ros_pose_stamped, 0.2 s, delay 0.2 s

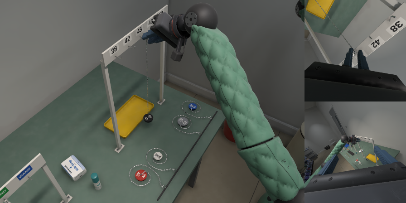R 263 -530 1505, 98 10 -19, 7 -99 -15, 110. L 780 -494 1291, 50 -66 -57, 70 -8 71, 16. Camera 979 185 1755, -20 -65 -73, -95 30 -1
right_pose: {position: {x: 0.2628, y: -0.5303, z: 1.5051}, orientation: {x: -0.770, y: 0.022, z: -0.633, w: 0.080}}
right_gripper: {position: 0.1100}
left_pose: {position: {x: 0.7800, y: -0.4943, z: 1.2908}, orientation: {x: 0.735, y: 0.492, z: 0.026, w: 0.465}}
left_gripper: {position: 0.0158}

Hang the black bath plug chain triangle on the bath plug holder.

right_pose: {position: {x: 0.2626, y: -0.5301, z: 1.5051}, orientation: {x: -0.769, y: 0.022, z: -0.634, w: 0.080}}
left_pose: {position: {x: 0.7846, y: -0.4988, z: 1.2828}, orientation: {x: 0.735, y: 0.492, z: 0.026, w: 0.466}}
left_gripper: {position: 0.0133}
